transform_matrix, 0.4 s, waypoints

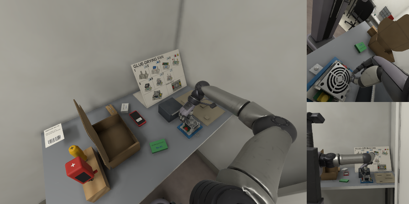R 391 -380 66, -5 -9 -99, -4 99 -9, 3, tips 12 28 105, 14 49 105, 5 36 61, -8 34 55. Base. Head -27 44. Camera 123 -40 593, 64 -33 -70, -46 -89 0
matrix: -0.998 -0.041 -0.047 0.391 -0.037 0.995 -0.094 -0.380 0.050 -0.092 -0.994 0.066; gripper: 0.003; thumb: 0.012 0.028 0.105; index: 0.014 0.049 0.105; middle: 0.005 0.036 0.061; ring: -0.008 0.034 0.055
base: 0.000 0.000 0.000
head: -0.477 0.770

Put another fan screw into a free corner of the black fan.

matrix: -0.998 -0.041 -0.046 0.391 -0.036 0.995 -0.095 -0.380 0.050 -0.093 -0.994 0.076; gripper: 0.008; thumb: 0.012 0.024 0.105; index: 0.013 0.053 0.105; middle: 0.005 0.036 0.062
